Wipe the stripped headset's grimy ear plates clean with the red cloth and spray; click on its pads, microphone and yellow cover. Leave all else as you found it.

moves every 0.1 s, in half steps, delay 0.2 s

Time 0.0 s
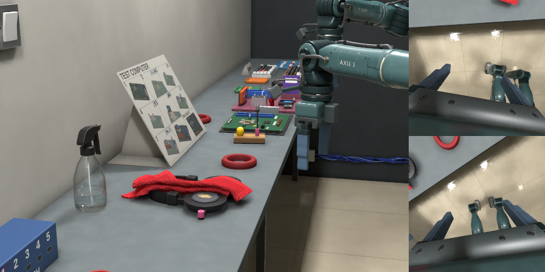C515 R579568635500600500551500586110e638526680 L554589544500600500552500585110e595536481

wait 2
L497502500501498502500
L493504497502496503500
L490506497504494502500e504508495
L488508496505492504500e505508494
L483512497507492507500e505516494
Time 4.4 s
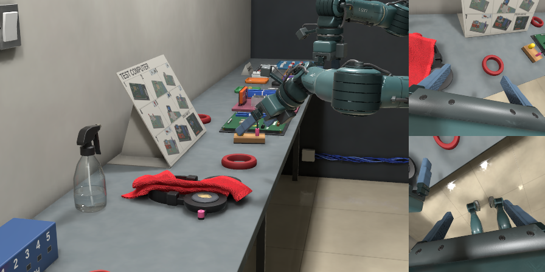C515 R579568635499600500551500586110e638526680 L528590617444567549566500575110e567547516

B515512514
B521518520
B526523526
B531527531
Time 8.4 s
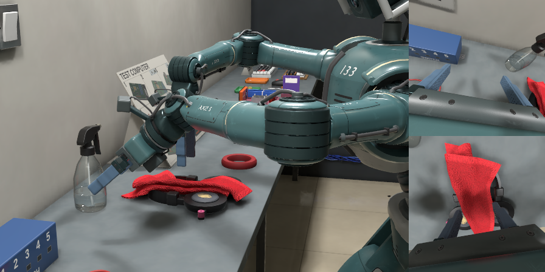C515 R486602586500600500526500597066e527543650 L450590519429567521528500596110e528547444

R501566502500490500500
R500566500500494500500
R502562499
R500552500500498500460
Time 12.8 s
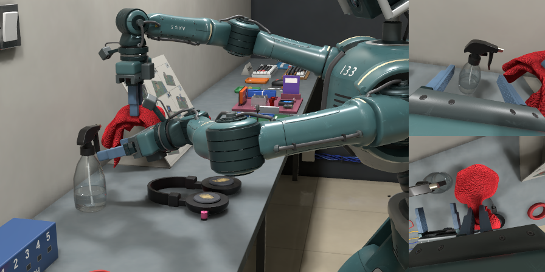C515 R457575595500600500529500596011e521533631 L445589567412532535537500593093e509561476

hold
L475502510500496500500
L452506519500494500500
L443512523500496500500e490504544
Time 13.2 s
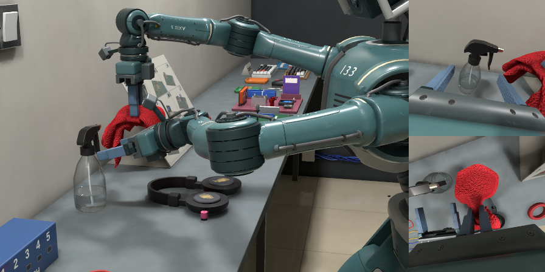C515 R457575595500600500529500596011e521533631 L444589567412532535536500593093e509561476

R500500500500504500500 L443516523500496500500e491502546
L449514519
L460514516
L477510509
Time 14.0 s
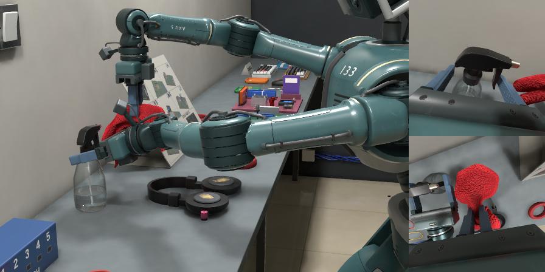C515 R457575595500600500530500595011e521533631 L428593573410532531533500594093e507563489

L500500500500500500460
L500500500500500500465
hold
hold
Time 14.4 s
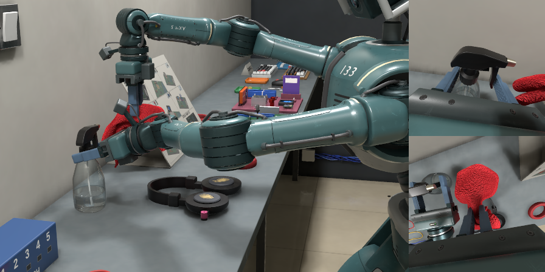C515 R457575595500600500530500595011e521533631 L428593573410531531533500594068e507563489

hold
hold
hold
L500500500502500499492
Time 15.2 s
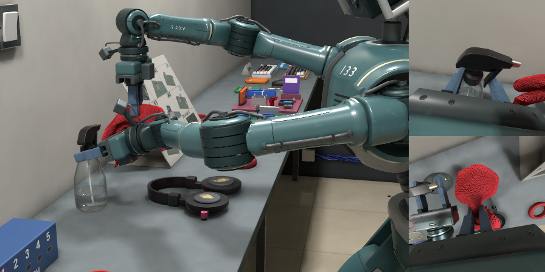C515 R457575595500600500530500595011e521533631 L427593573410532531533500594051e507563489

hold
hold
L501500502500500500540
L501500502500500500540
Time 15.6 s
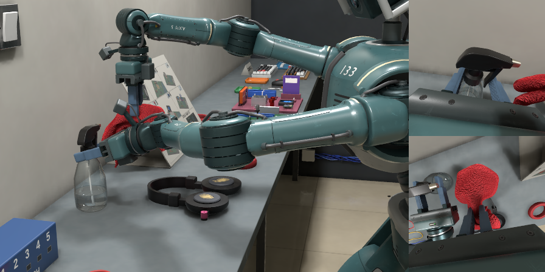C515 R457575595500600500530500595011e521533631 L427593573410532531533500594051e507563489

L500500500500500500539
hold
hold
hold
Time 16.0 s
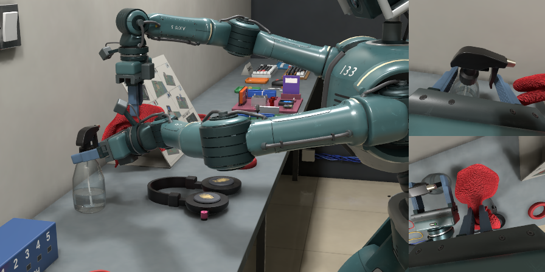C515 R457575595500600500530500595011e521533631 L428593573410532531533500594083e507563489

hold
hold
R517506500500500500500 L515494494
R549518500 L544484483
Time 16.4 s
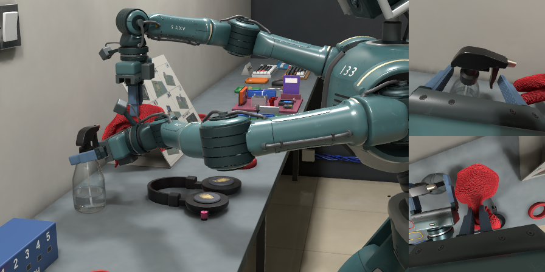C515 R457575595500600500530500595011e521533631 L428593573410532531533500594096e507563489

R580526499500498500500 L569474476e507482451
R598532499 L582470471499500496500e509476450
R605536499499498498500 L589468466496498488500e510470451
R605538499 L594468463493496480500e509458457
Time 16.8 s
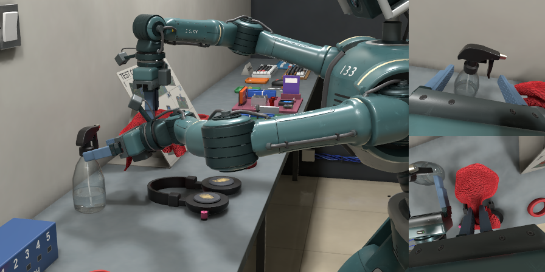C515 R469579595499600500529500596011e525534642 L438590569411532531533500594096e507562483

R605538499500498497500e537506555 L597470461491496474514e506452464
R605536499500498497500 L602470460489496471500e511452467
R598544499499498498500 L602468460490494468500e510452473
R583566500 L602470460489494466500e511454480
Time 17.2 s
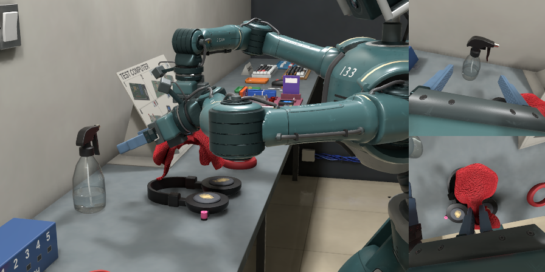C515 R491587595499600500527500596011e532536656 L459583562416547527531500595104e510554473

R559580500 L602470460490494468500e511456485
R529582499 L602470460490494468500e511460487
R510578500500500500500 L603468459490494468500e512458489
R503570500 L604468460491494467500
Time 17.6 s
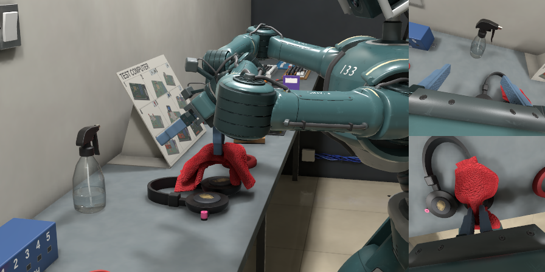C515 R507602595500600500526500597011e537540664 L481576553428566520527499596110e512544468

R500548500 L604468460491494467500
R499522498500498500500 L606466459491496467500e516456491
R500508500 L605466458491496467500e526440489
L603468459491494467500e529440489
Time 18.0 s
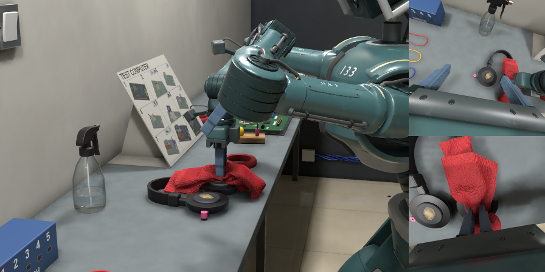C515 R507614595500600499525501597011e536547664 L504569545445582513523500597110e515536466

L595470465492494469500e523456491
L581472469493496473500e526458489
L557480480496498481500e528462488
L526492491497498490500e517478493
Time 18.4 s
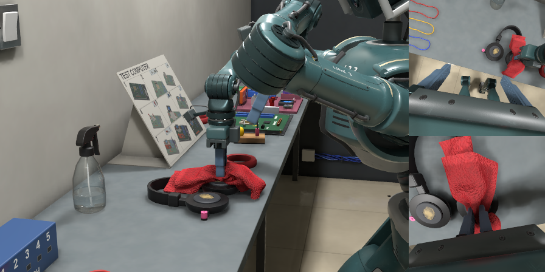C515 R507614595500600499525501597011e536547664 L525563537464593507519500598110e520525463

L506498498e504492499
hold
hold
hold
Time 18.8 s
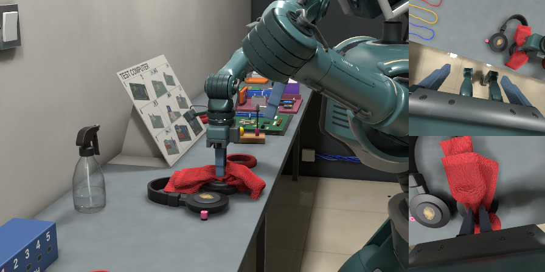C515 R507613595500600499525501597011e536547664 L530561535470595505518500598110e524520462

R498508501
R486506505
R476506505
R486506490
R503506476
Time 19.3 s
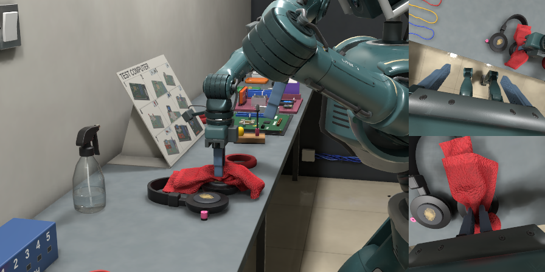C515 R506613595500600499525501597011e536547664 L530561535470595505518500598110e524520462

R522506479
R535506495
R530506518
R517506534
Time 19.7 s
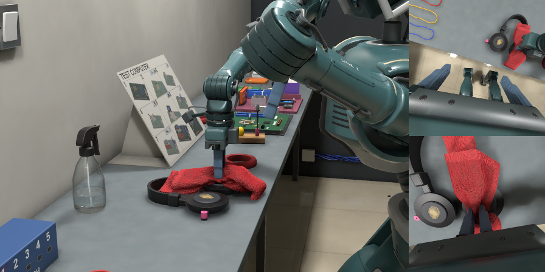C515 R507614592500600499525501597011e534547661 L530561535470595505518500598110e524520462

R494506536
R477506526
R467506506
R468506486
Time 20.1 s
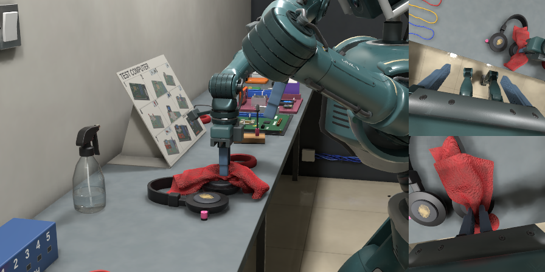C515 R509614597500600499525501597011e538547666 L530561535470595505518500598110e524520462

R485506472
R506506467
R524506478
R534506496
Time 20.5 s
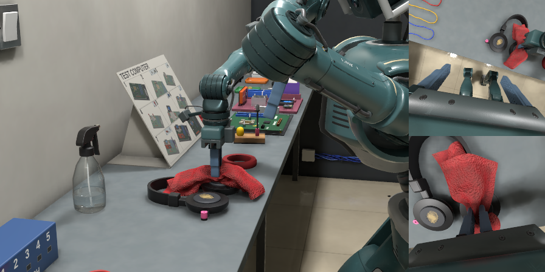C515 R504614594500600500525500597011e535548663 L530561535470595505518500598110e524520462

R530506518
R517506534
R495506535
R475506527
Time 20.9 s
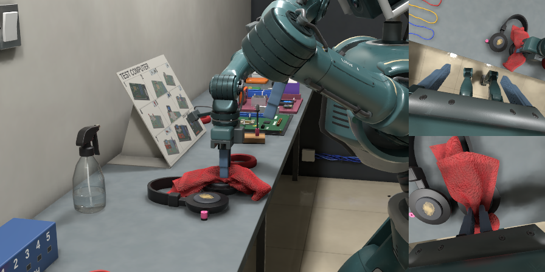C515 R510614594500600499525501597011e536548664 L530561535470595505518500598110e524520462

R466506507
R470506489
R497506482
R521506485
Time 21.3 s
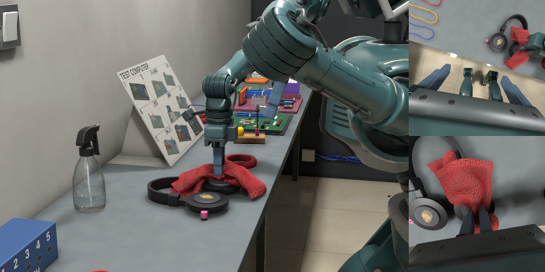C515 R505614597500600499525501597011e538548666 L530561535470595505518500598110e524520462

R523506494
hold
R503506500
hold
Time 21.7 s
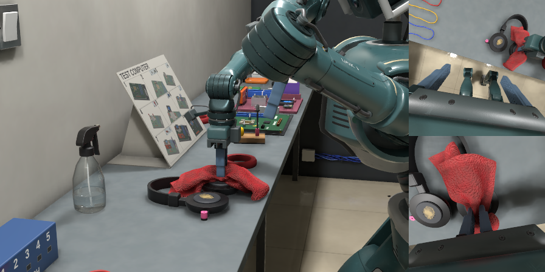C515 R508614595499600499525501597011e536548664 L530561535470595505518500598110e524520462

R502502499
R499484491
R492466479
R482468454
R473484431
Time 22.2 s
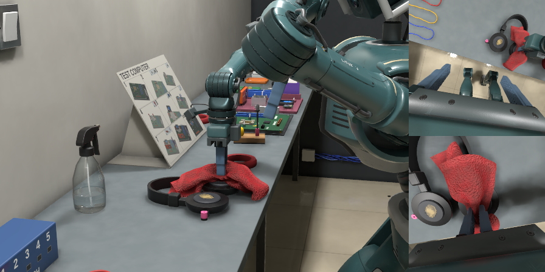C515 R508611594500600500525500597011e536548663 L530561535470595505518500598110e524520462

R467496415502500499500
R464502411
R471508420e462500422
R478516437
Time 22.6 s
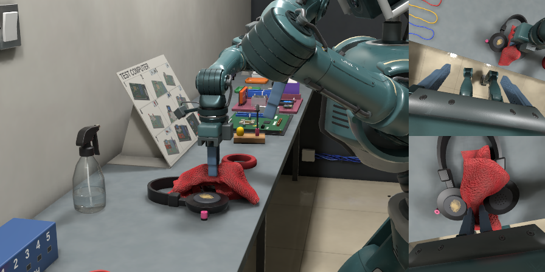C515 R502608578501600501525499597011e527546651 L530561535470595505518500598110e524520462

R485528464
R491536487
R485524503
R477510506
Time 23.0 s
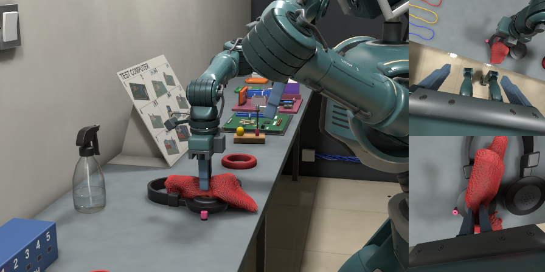C515 R497613567501600500525499597011e521547638 L530561535470595505518500598110e524520462

R487510492
R505508477
R525508480501500502500
R535508497
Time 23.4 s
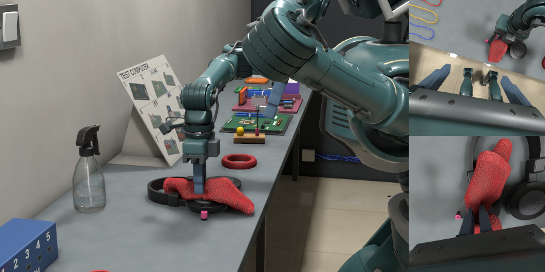C515 R495614566501600500525500597011e520549636 L530561535470595505518500598110e524520462

R530508518
R517508534
R495508535
R478508528
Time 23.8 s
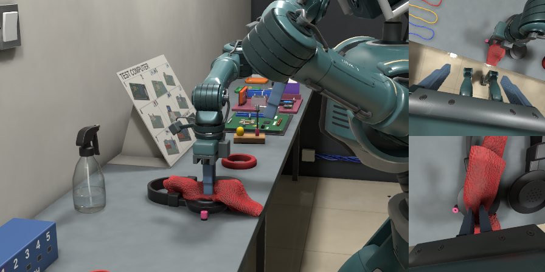C515 R500614566500600500525500597011e520549637 L530561535470595505518500598110e524520462

R469508508
R469508488
R486508473
R507508468
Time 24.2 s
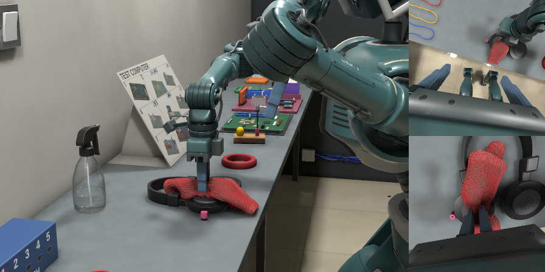C515 R496614569500600500525500597011e521549639 L530561535470595505518500598110e524520462

R525508480
R535508497
R532508517
R518508532
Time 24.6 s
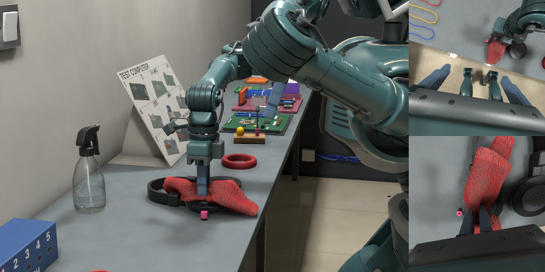C515 R497614564500600500525500597011e520549635 L530561535470595505518500598110e524520462

R495508535
R476508529
R467508509
R470508489
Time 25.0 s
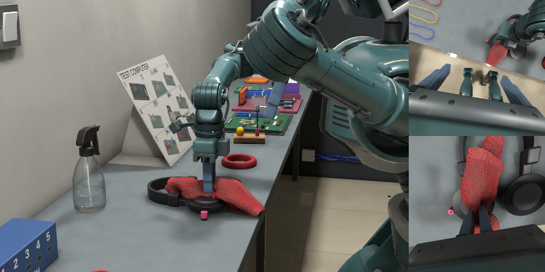C515 R499614569500600500525500597011e521549640 L530561535470595505518500598110e524520462

R497508482
R524508488
R524508495e501492502
Re500498500
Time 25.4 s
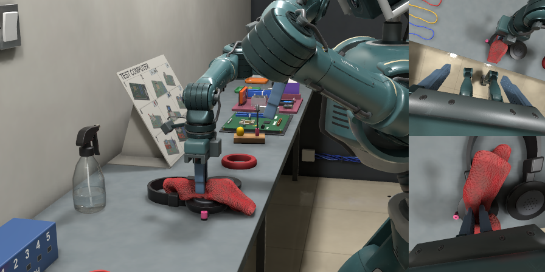C515 R496614567500600501525500597011e521549637 L530561535470595505518500598110e524520462

hold
hold
hold
R503474500
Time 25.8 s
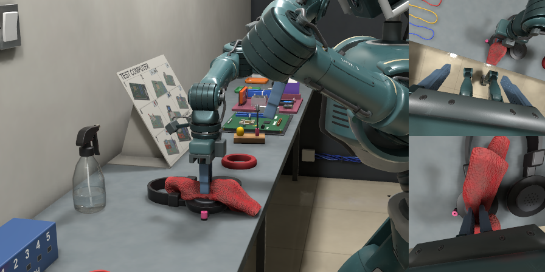C515 R498614567500600500525500597011e521548637 L530561535470595505518500598110e524520462

R503440500
R498414497
R492408486
R478420459
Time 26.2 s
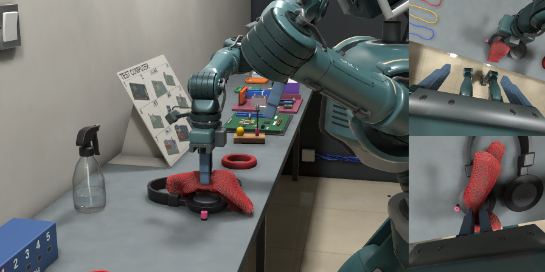C515 R498606567500600500525500597011e521546638 L530561535470595505518500598110e524520462

R464444435502498499500
R454470418502496499500
R451488410500496500500
R449500407500494503500
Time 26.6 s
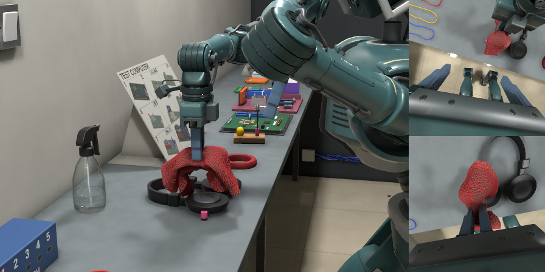C515 R492590556501600501524499597011e520538629 L530561535470595505518500598110e524520462

R450508408
R456528421500496503500
R463554438
R476576463
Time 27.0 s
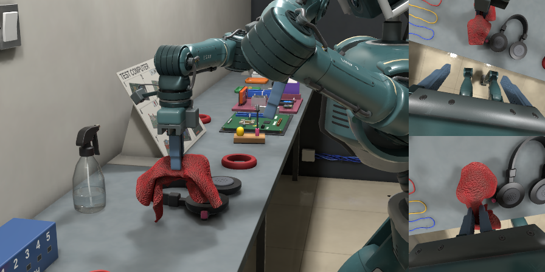C515 R482591537501600501521499598011e518539605 L530561535470595505518500598110e524520462

R490590483500498500500
R498586497
R498576501
R498566501
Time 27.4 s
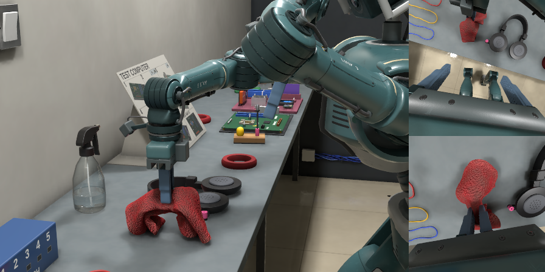C515 R478607530501600501520499598011e519548592 L530561535470595505518500598110e524520462

R500556500
R500532500
R503512500
hold
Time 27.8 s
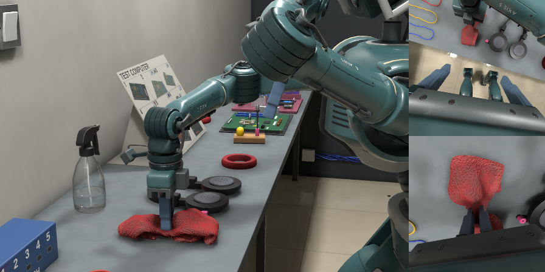C515 R478620530501600501520499598011e519556591 L530561535470595505518500598110e524520462

R500504500500498500500
R500504500
hold
R500500500500500500500
hold
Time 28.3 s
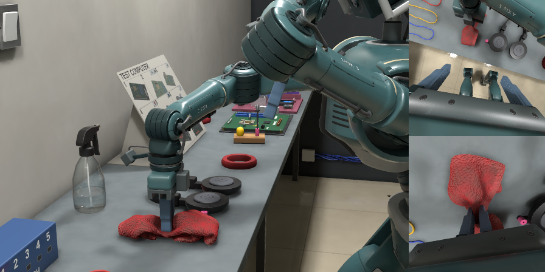C515 R478620530500600501519499598011e519556591 L530561535470595505518500598110e524520462

hold
hold
hold
R500500500500500500500
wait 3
R500502500500500500540
R500502500500500500540
R500502500500498500540
